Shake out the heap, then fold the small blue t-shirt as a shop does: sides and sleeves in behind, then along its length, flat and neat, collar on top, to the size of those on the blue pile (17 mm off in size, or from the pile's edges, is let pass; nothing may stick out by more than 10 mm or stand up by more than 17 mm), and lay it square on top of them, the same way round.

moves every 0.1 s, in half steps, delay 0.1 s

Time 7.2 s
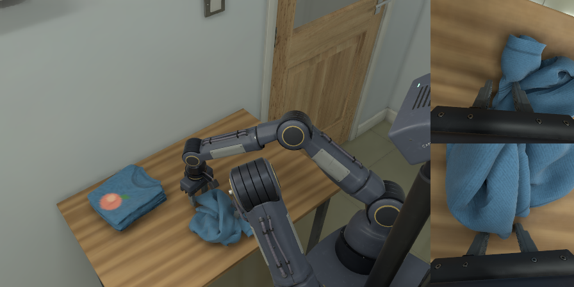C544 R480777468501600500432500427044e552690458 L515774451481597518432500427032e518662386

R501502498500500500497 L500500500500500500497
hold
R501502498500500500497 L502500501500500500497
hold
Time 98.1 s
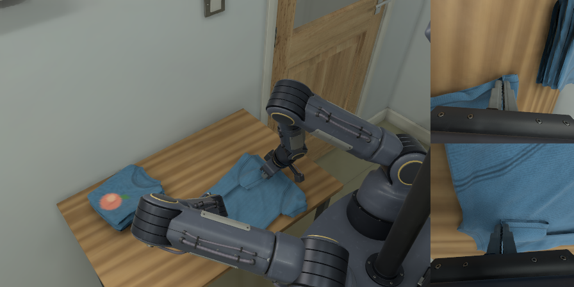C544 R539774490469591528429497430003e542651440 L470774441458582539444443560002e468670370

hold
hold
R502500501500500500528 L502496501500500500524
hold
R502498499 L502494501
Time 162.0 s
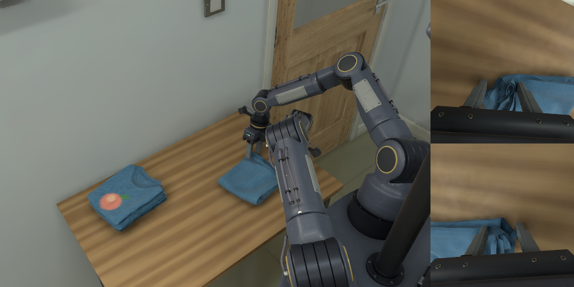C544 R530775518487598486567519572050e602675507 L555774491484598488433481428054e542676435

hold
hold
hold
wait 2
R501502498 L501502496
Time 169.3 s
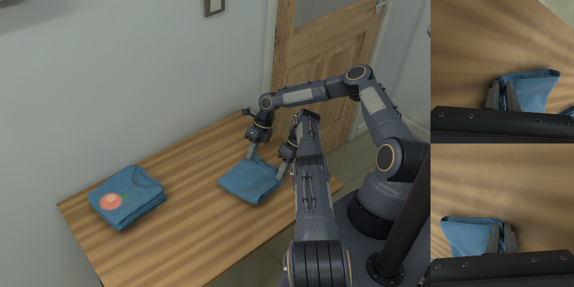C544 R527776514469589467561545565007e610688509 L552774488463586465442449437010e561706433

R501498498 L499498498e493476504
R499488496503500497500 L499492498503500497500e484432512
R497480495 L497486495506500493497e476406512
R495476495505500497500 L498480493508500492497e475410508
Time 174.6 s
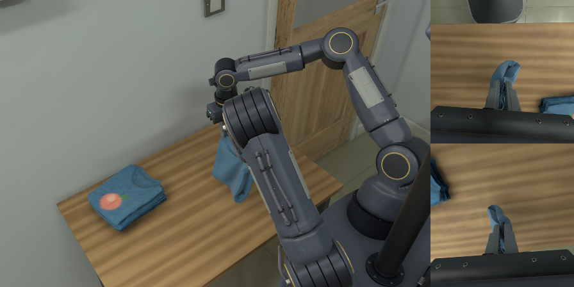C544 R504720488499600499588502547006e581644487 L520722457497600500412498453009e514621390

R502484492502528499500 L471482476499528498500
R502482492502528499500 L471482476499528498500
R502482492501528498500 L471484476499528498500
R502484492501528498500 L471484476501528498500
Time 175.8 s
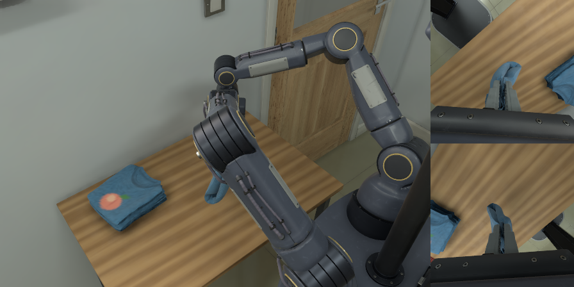C544 R505714481500600497599500487006e581637482 L501716447499600497401499513009e502622379

R505496483498530501500 L468494489498530499500
R505496483498528499500 L468496489498528501500
R503496488498518499500 L481498493498518501500
hold
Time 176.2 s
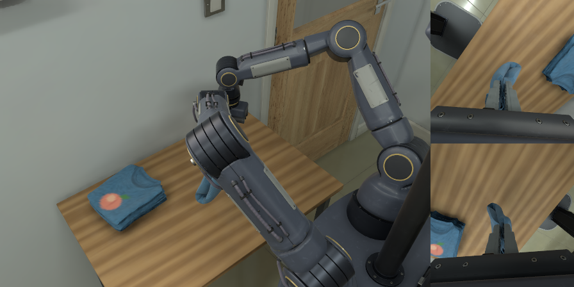C544 R505714477499600496594500466006e582634480 L493715445498600495406500534009e499624376

L502498499
hold
hold
hold
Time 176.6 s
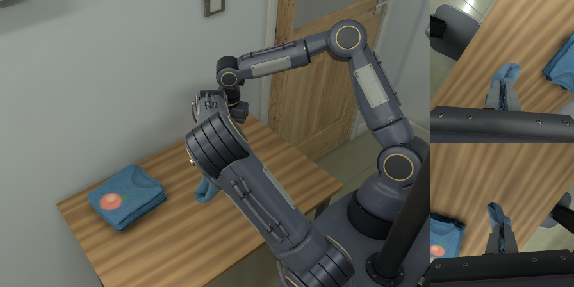C544 R505714477499600495594500466006e582634480 L494715445498600495406500534009e499624376

hold
L502498499
hold
hold
hold
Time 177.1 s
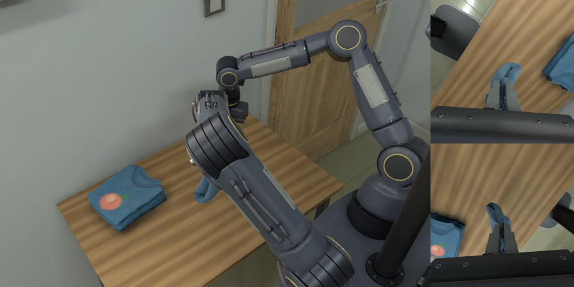C544 R505714477499600495594500466006e582634480 L494715445498600495406500534009e499624376

hold
hold
R502498492499514502500 L489498495500514500500
R504496485498526501500 L475496491498526499500
R505494481498530499500e503496497 L466494489498532499500
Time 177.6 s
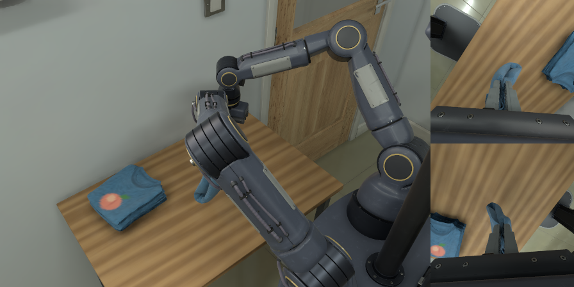C544 R505714477498600495593500463006e582634480 L493715445498600495407500537009e499624376

R503496480498530499500 L466496489498532501500
R498496479496532501500 L466498495496530501500
R490496475493530502500 L471498500494530500497
R488498474491530502500 L468498502493530502500
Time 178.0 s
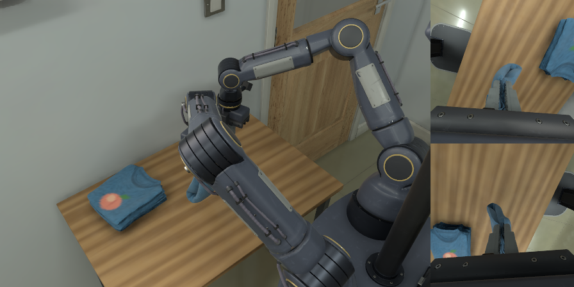C544 R505713472496600493580499441006e583632478 L485715443497600493419501559009e495627375

R489500472492530500500 L468500502493530502500
R488500474492530500500 L468500504496530501500
R487498472491530502500 L468498504496532501500
R487498472491530502500 L470498504494530500500
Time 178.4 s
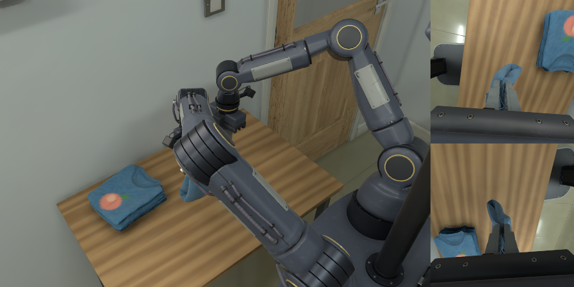C544 R503713468494599489568496426006e581632477 L478715444494599490432503574009e493629377

R489498472493530502500 L468498504493530502500
R488498474494530500500 L468500504494530500500
R487498473491530502500 L468498504496530501500
R487498473491530502500 L468498504496530501500
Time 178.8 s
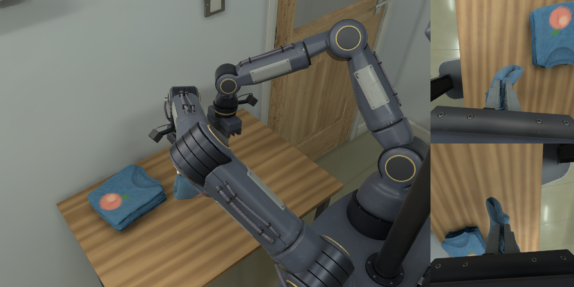C544 R499713461490598485548491413006e580631475 L470715445491599487452508588009e490633380

R488498474491530502500 L470498504493530502500
R488496474492532500500 L468498504493532502500
R487498473494530500500 L470500504494532500500
R487498473493530502500 L468498504494530500500
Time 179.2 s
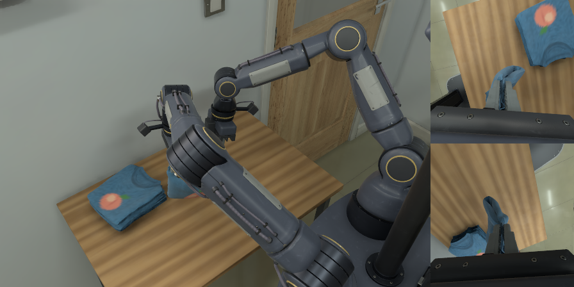C544 R496713456486597481527486405006e578630473 L463715446487598485473511596008e489636382

R487498473493530502500 L470498504495530503500
R480498476493530504500 L469498506496530505500
R468500473494532507500 L471500509498532508500
R461500475496532507500 L473502509498532508500
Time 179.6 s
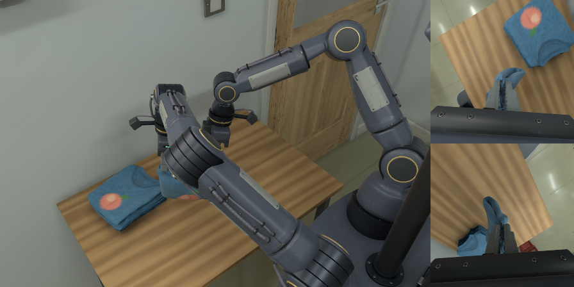C544 R492713451479596480507481402006e577629470 L457715448482597485494514599008e488638383

R461500475495532509500 L473500509498532508500e491512502
R463500475495530509500 L475500508498530508500e490512499
R463500475495530509500 L475500510498532508500
R461500475498532508500 L474500512500532508500
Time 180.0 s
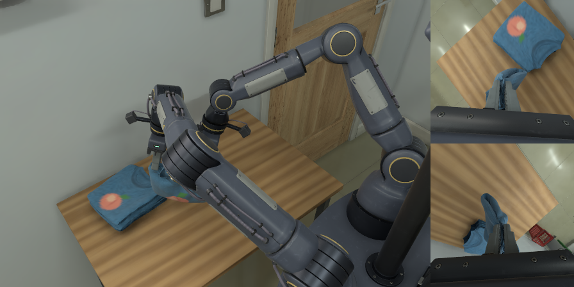C544 R484713446471594483488478403006e574628466 L451715449475596487513516598008e486640383

R463500475498532508500 L475498510499530510500
R465500476496530507500 L475498510497530510500
R465498478495530509500 L475498510498532508500
R463498477495532509500 L475500510498532508500
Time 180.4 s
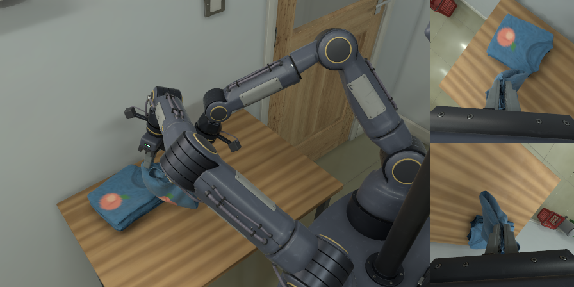C544 R475714441462592488465474410006e568627457 L445715452466594493536520591008e485641383

R463498477497530510500 L475500510498530508500
R465500476498530508500 L476500512498532508500
R465500476496532507500 L476500512500532508500
R465498478495532509500 L476500512500532508500
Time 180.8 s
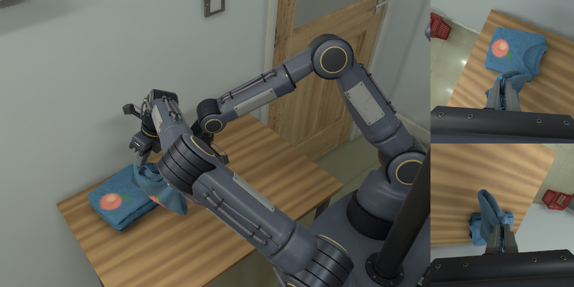C544 R468714437456589495450470419006e564627450 L439716454461592499552523582008e484642382

R467500478495530509500 L476498510498530508500
R481498486498518506500 L488498507498518506500
R495498495
hold
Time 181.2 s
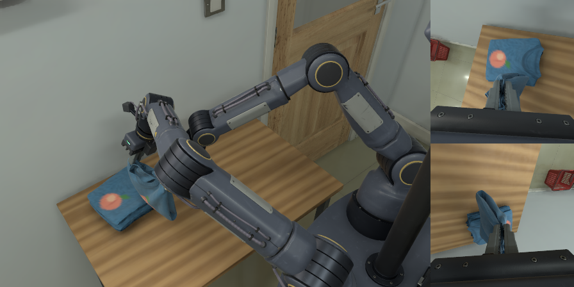C544 R461714432451587501436465431006e560628441 L435716456457590506566526571008e483642381

hold
hold
hold
R504498501
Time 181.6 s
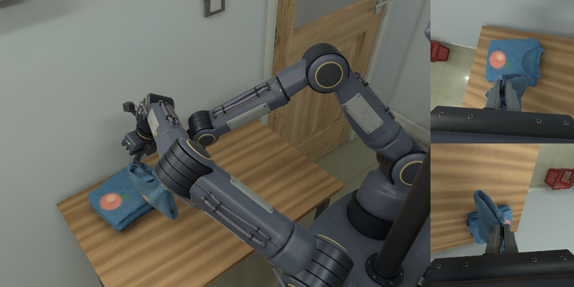C544 R461714433451587502436465431006e560628440 L435716456457590506566526571008e483642381

R506498502
hold
hold
hold
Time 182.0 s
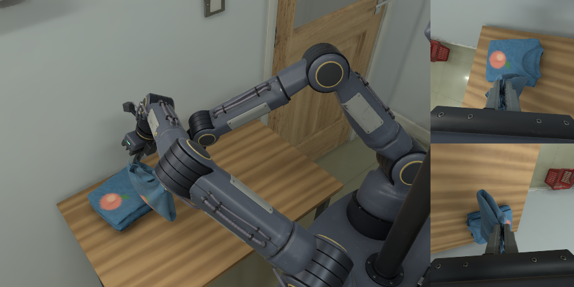C544 R461714433451587502436465431006e560627441 L435716456457590506566526571008e483642381

hold
hold
hold
hold
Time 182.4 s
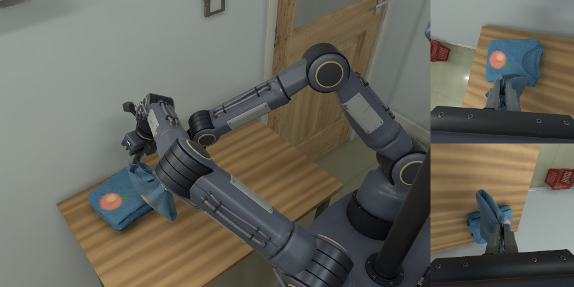C544 R461714433451587502436465431006e560627441 L435716456457590506566526571008e483642381

hold
hold
hold
hold
